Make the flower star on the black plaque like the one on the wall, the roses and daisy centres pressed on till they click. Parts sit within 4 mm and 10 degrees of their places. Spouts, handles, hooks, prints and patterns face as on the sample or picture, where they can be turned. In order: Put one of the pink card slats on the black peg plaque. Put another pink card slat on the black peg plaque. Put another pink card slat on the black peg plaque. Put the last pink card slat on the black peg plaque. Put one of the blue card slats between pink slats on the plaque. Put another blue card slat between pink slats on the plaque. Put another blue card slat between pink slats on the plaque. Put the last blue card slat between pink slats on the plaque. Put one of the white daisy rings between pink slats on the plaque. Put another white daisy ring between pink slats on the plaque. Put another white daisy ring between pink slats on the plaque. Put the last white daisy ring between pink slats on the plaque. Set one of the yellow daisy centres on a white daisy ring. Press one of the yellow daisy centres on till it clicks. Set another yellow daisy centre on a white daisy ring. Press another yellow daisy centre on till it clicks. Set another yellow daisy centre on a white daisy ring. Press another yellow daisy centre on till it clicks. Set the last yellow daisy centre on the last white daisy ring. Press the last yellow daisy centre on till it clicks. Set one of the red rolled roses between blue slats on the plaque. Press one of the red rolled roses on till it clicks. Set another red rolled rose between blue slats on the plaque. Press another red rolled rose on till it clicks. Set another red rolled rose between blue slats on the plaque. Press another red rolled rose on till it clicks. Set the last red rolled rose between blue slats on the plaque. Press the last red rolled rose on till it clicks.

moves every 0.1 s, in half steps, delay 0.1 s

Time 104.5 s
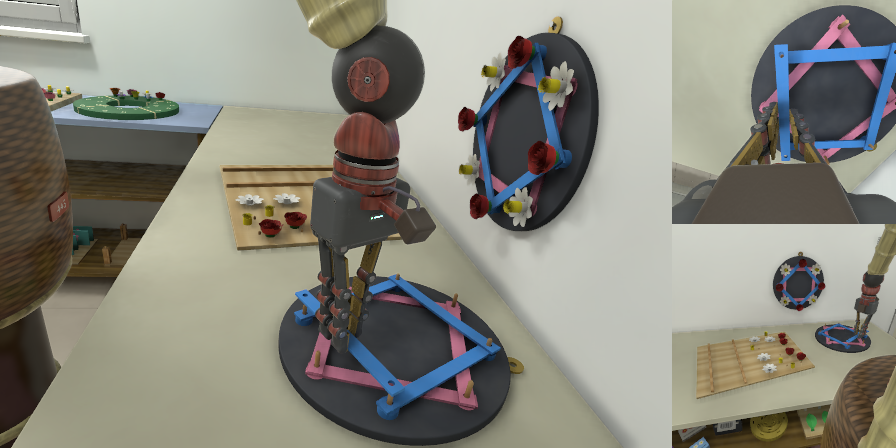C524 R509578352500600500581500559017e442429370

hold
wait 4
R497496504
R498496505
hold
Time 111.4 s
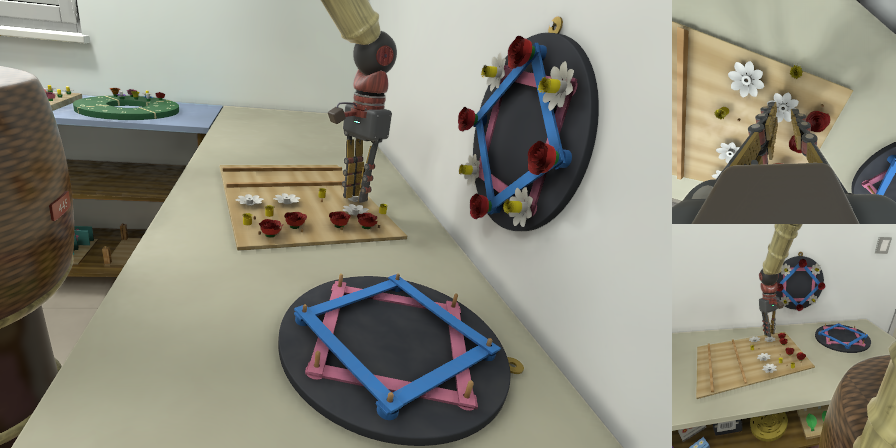C524 R516579467500600500565500424022e445438435

hold
hold
R498496496
R499496494
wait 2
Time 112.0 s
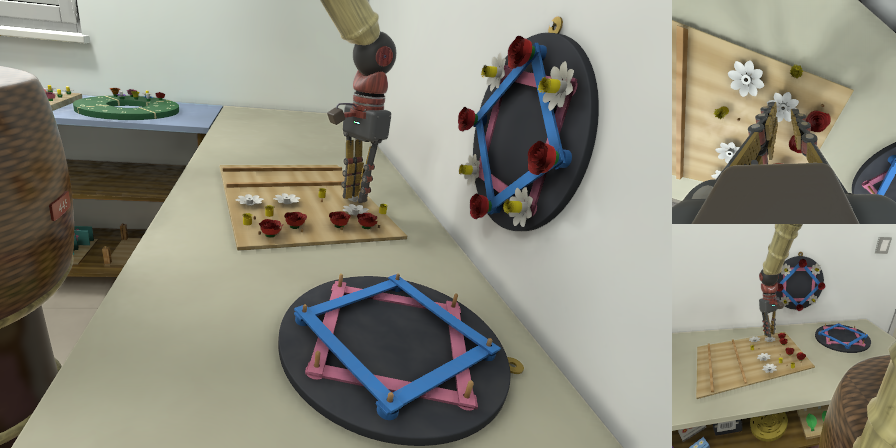C524 R516579467500600500565500424022e445438434

hold
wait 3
R498506501
R498516505
R497528504
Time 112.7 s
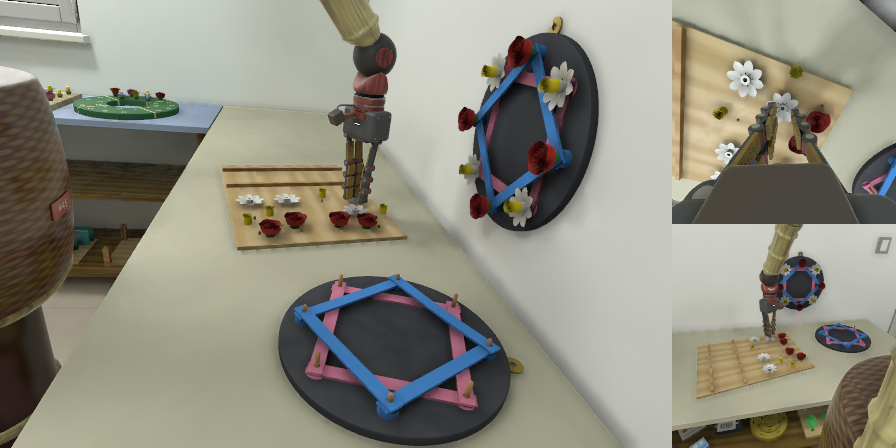C524 R516581467500600500565500424022e445440435

R498532501500500500490
R496524497
R499508498
hold
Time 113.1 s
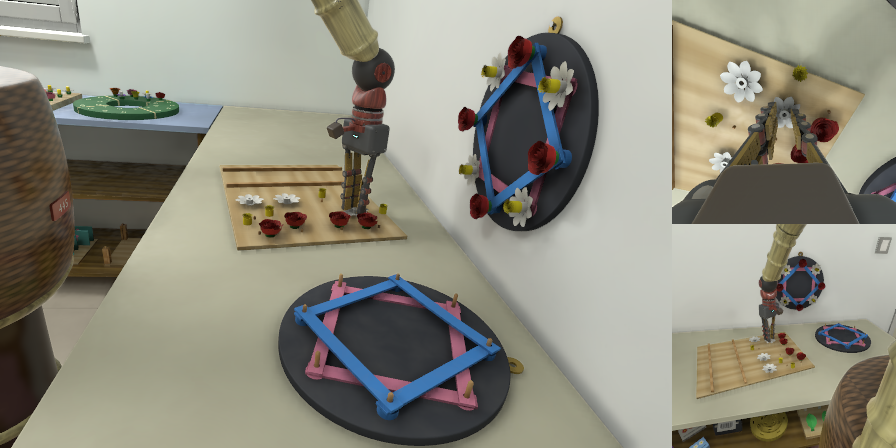C524 R516586468500600500565500424019e447443436

R498500496
hold
hold
R498488496
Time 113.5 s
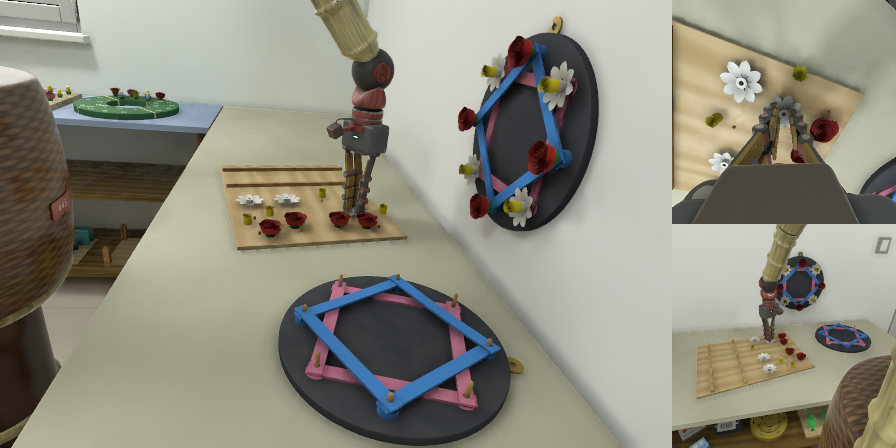C524 R516586468500600500565500424015e447444436

R498476496
R499452494
R502438486
R507440458500504500500
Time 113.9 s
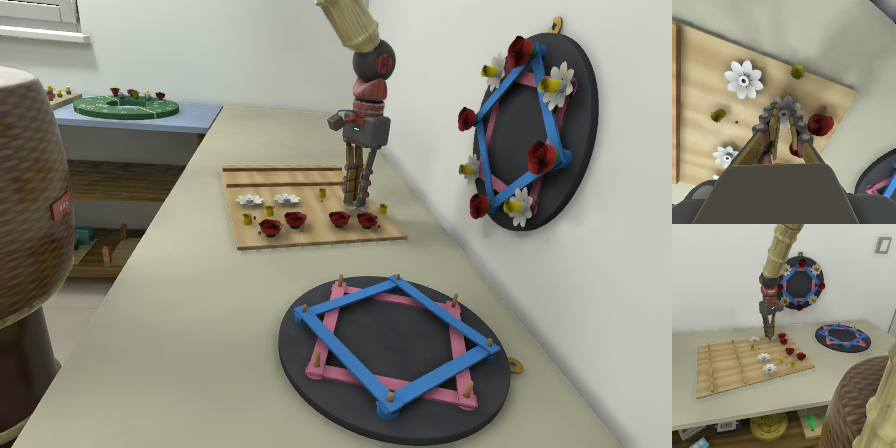C524 R517578466500600500565500424015e445437434

R511460426501508502500
R519480402501510502500
R524492390500512500500
R524496386500512500500
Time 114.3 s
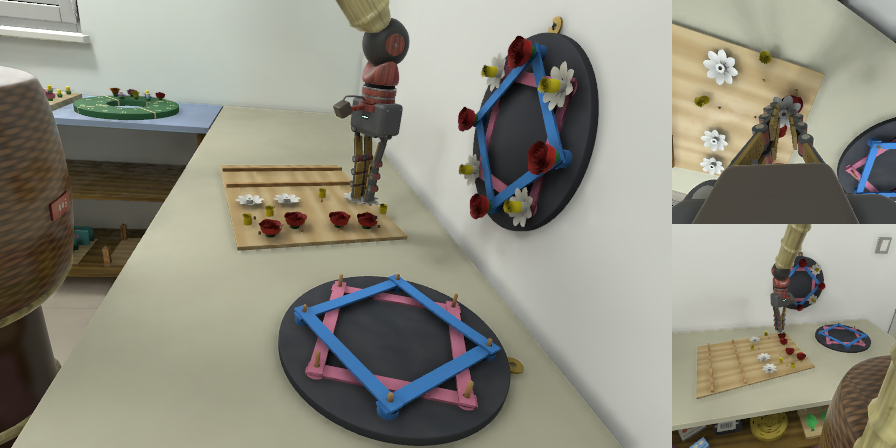C524 R520573448500600500560500420015e446433423

R520494388500512500500
R519496389498512501500
R520496388497512499500
R522498387499512498500
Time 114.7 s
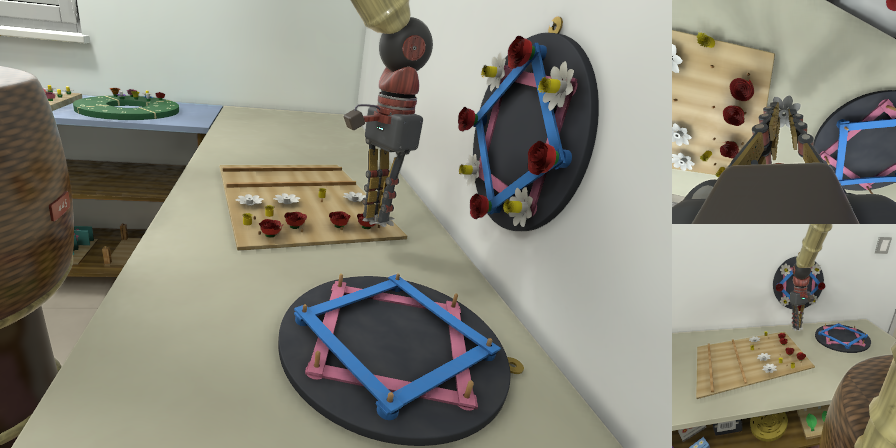C524 R526573424500600500552500415015e449432410

R522498387499512498500
R522498387498512501500
R523496389498512501500
R523494389499512498500
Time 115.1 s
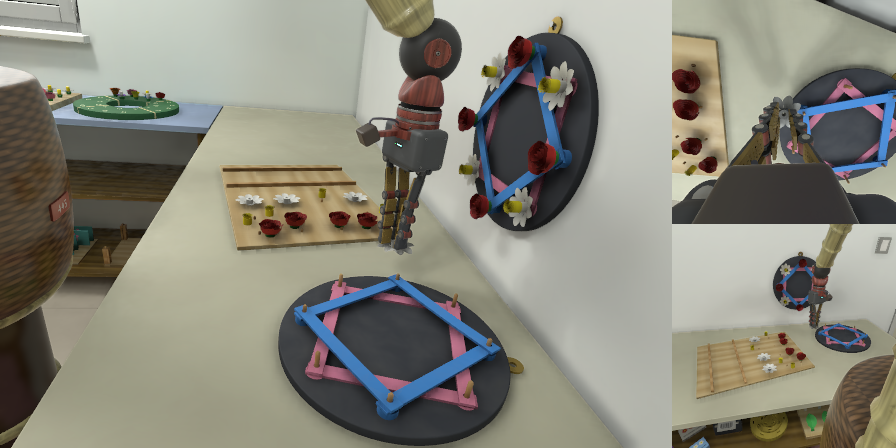C524 R531573400499600500544500410015e452435397

R519496389499512498500
R520496388499512498500
R521498390498512501500
R521496390498512501500
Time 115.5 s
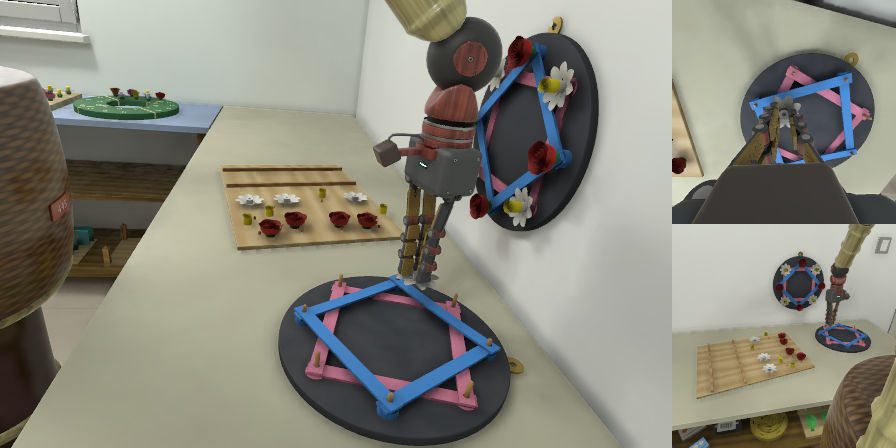C524 R536573376500600501536501407015e453439384

R521496390499512498500
R521496390499512498500
R520496392497512499500
R518498405497510499500
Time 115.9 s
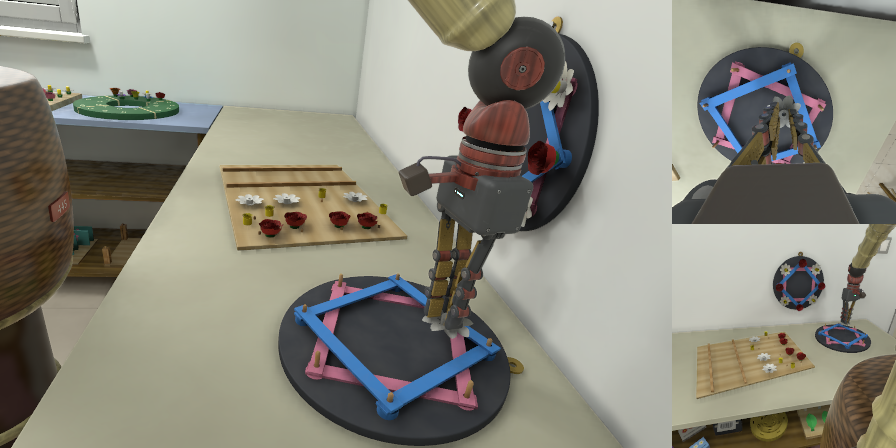C524 R542573352499600500528501404015e455446371

R515500420499508498500
R510504450499506498500
R503508476
R500504496
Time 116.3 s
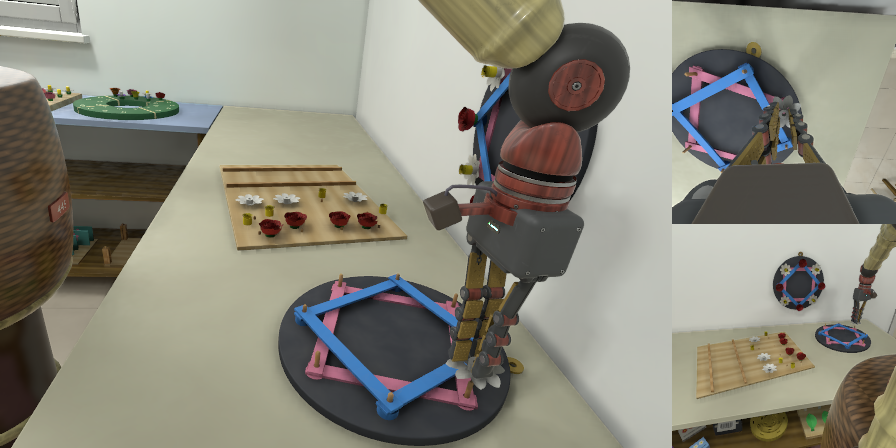C524 R544575340500600501524501403015e456453364

hold
hold
hold
hold
hold
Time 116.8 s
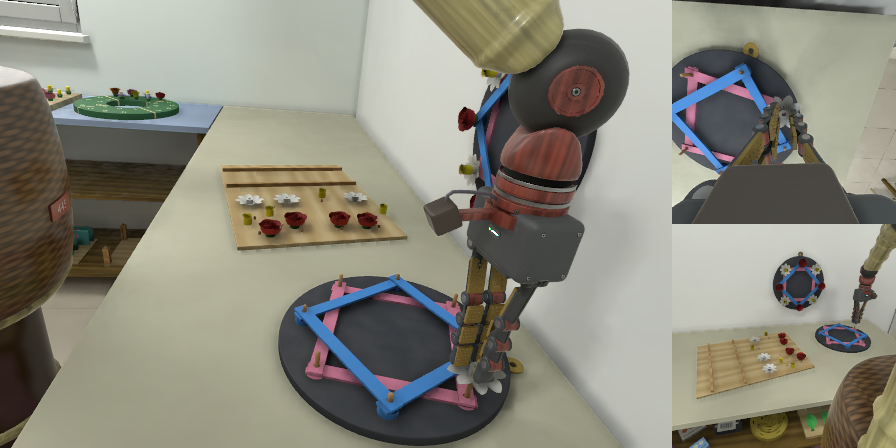C524 R544575340500600500524500403015e456453364

R496496505
hold
R496494505
R497494504
hold
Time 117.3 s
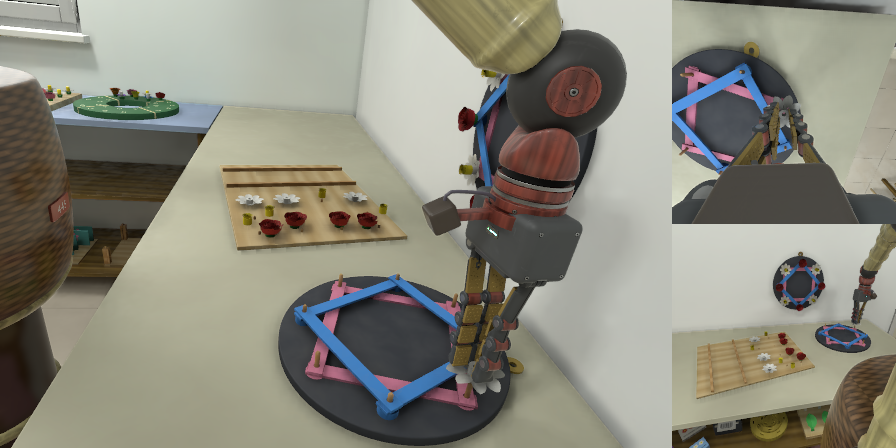C524 R544575340500600500524500403015e456453365

hold
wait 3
R498496501500504500500
R498500501500508500500
R498512501500508500500
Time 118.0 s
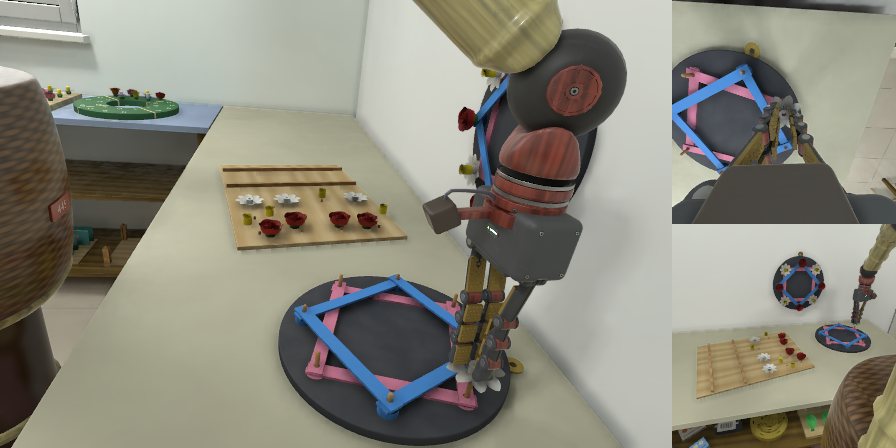C524 R545575340500600500522500402015e456453365

R496524502500506500500
R496530502
R498526501500502500506
R496516502
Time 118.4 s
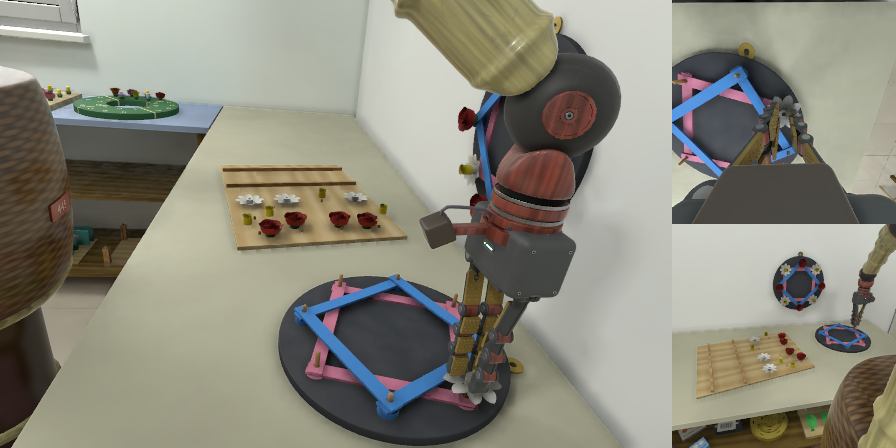C524 R545581340500600500518500402015e457458364

R496508502
hold
hold
hold
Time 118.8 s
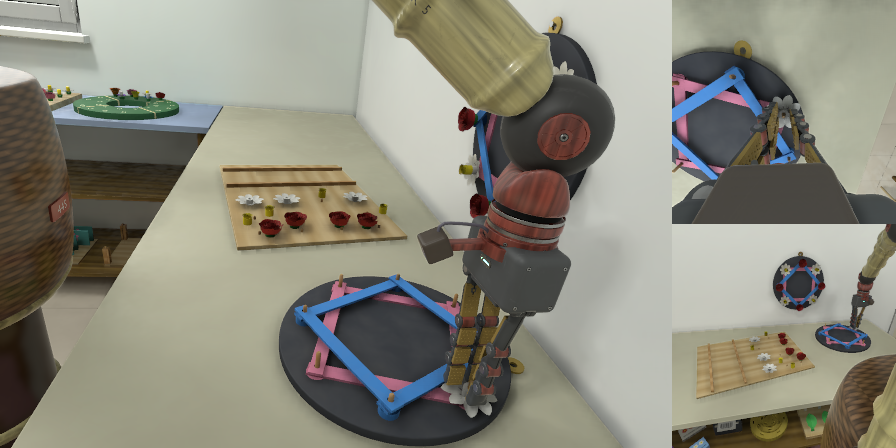C524 R545583340499600500518500402021e457459364

hold
hold
hold
R496484502
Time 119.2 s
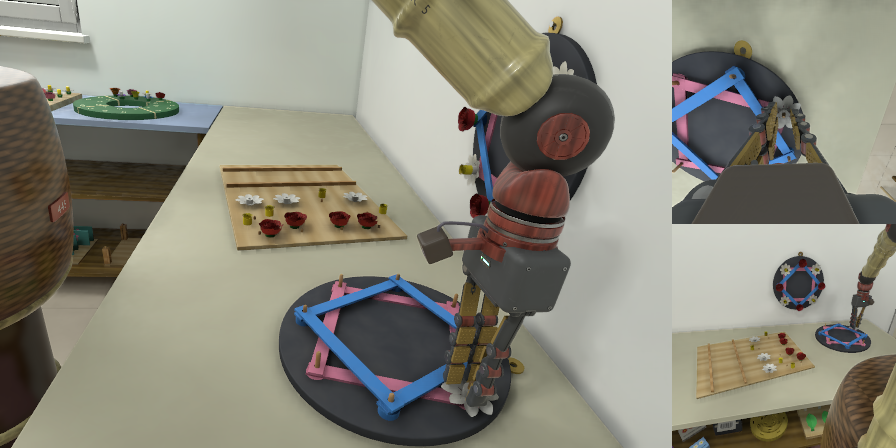C524 R545583340499600500518500402021e457459364

R494470505
R487456523
R476454544500502500500
R464464573499504498500
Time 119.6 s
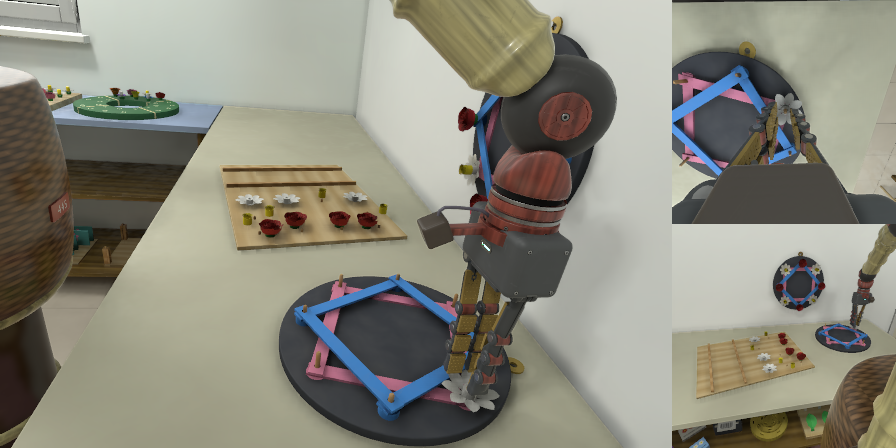C524 R543578343500600500518500402021e455450367

R452482593500504500500
R448494604501506502500
R450496603501506502500
R447496602500506500500
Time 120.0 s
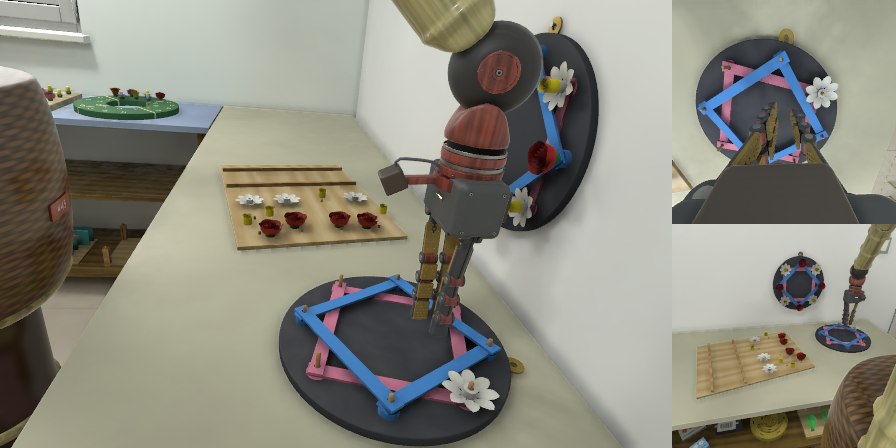C524 R533574363500600500514500401021e452438378

R447496602500506500500
R447496602501506502500
R448496604501504502500
R448496604501504502500
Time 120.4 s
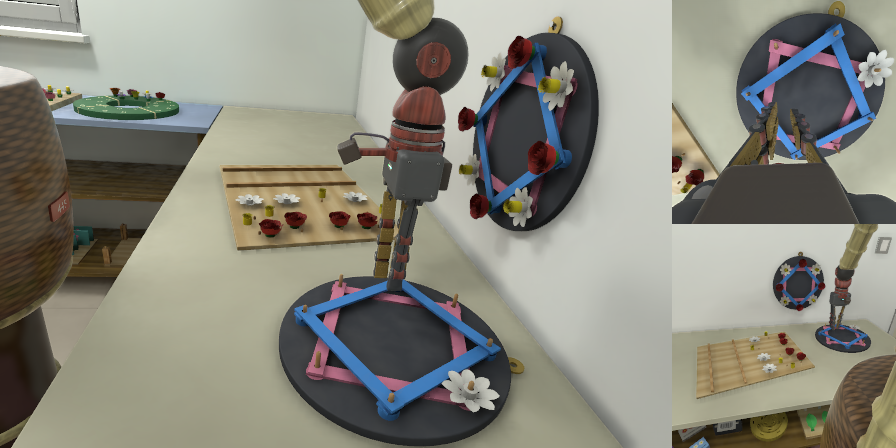C524 R522574384500600499509499400021e447429390

R448496604501506502500
R447496602503506501500
R447496602502506499500
R449496601
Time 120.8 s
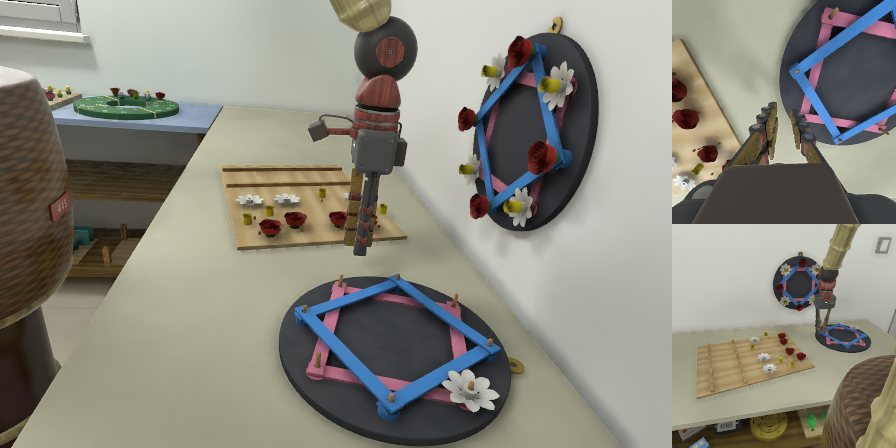C524 R513574404500600499506499400021e444425399

R447498602501504502500
R449498601501506502500
R448498599503506501500
R448496599503506501500
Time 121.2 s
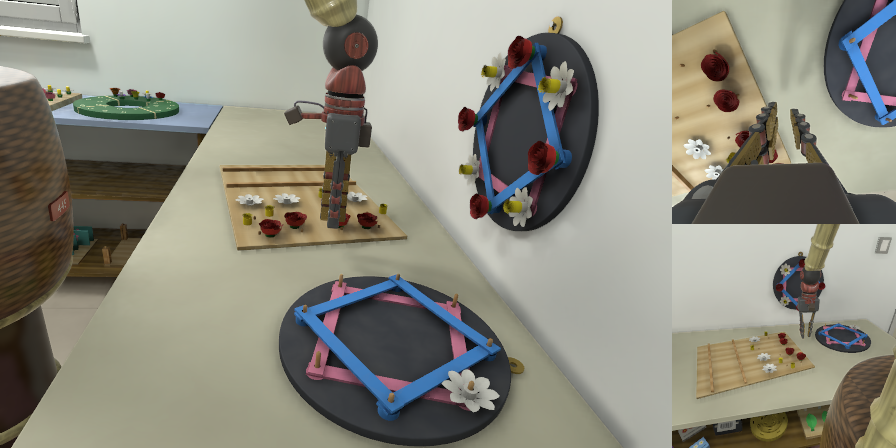C524 R500575428500600499501499400021e438421415

R448494599503506501500
R448496599503506501500
R448498599
R448498599500504500500
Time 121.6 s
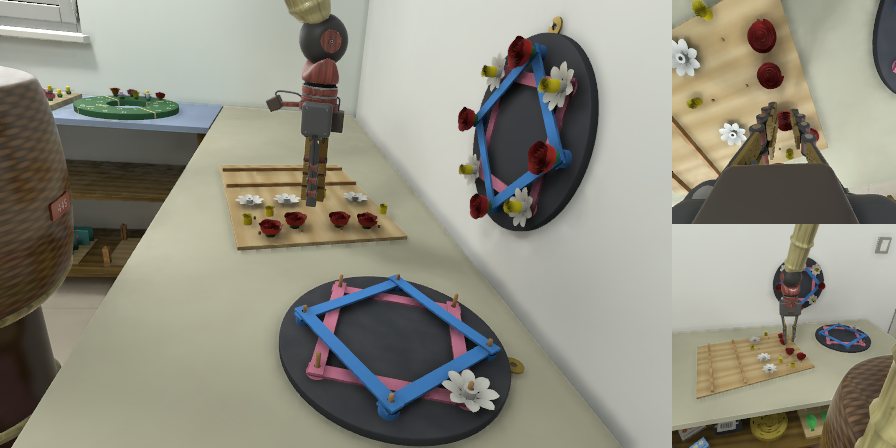C524 R489574450500600500497500400021e432419428

R450498598500506500500
R454506589503506501500
R462514574503504501500
R474516545503502501500
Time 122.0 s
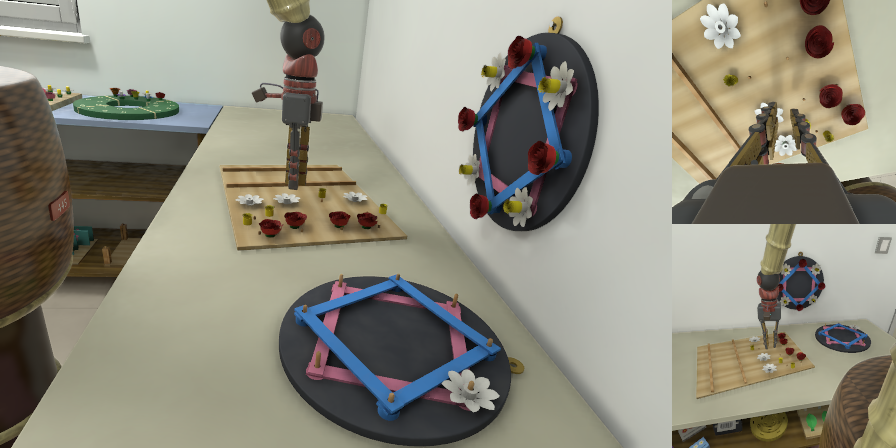C524 R479576470500600499493499400021e427421440

R487512523
R496506505
hold
hold
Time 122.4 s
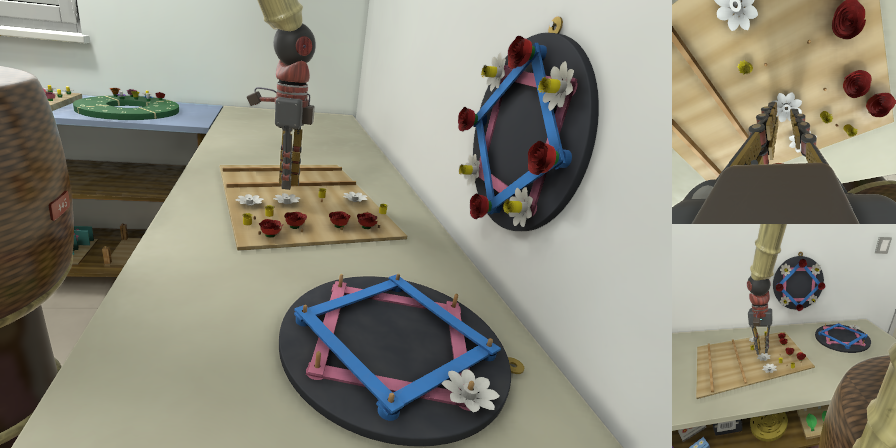C524 R477579475500600500493500400021e427423442

hold
R497496499
hold
R498496496
hold
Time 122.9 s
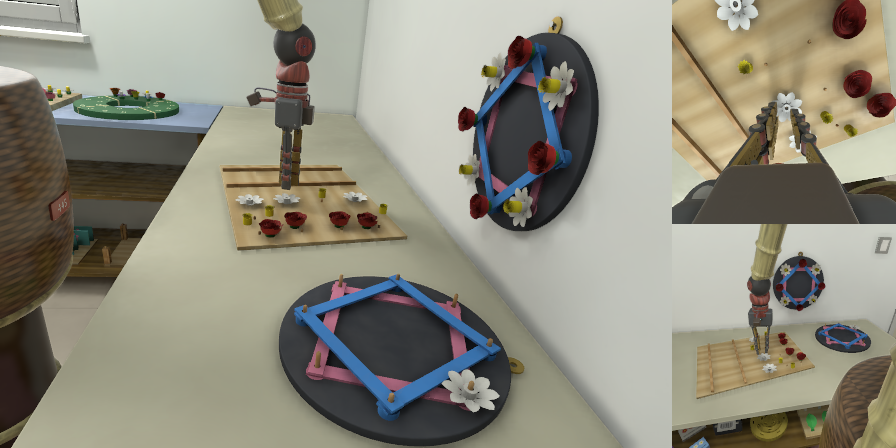C524 R477579475500600500493500400021e427422442

R500496496
hold
hold
hold
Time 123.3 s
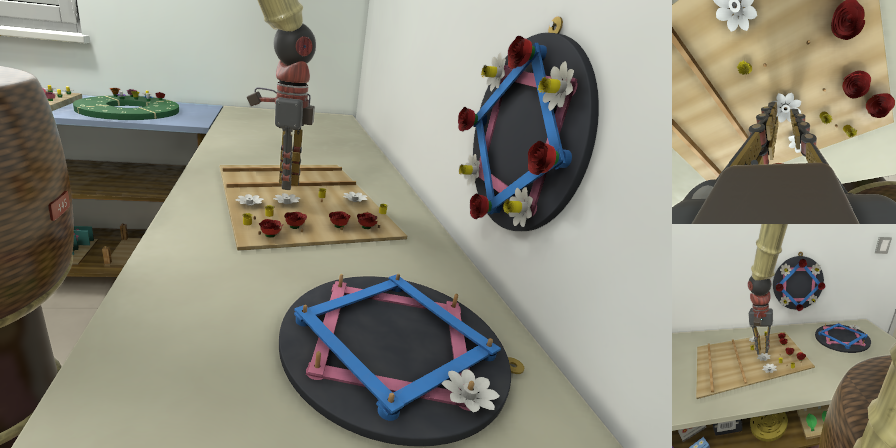C524 R477579475500600500493500400021e427422442

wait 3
R497506495
R498518492
R498530492
R500532496500500500491
R496524497
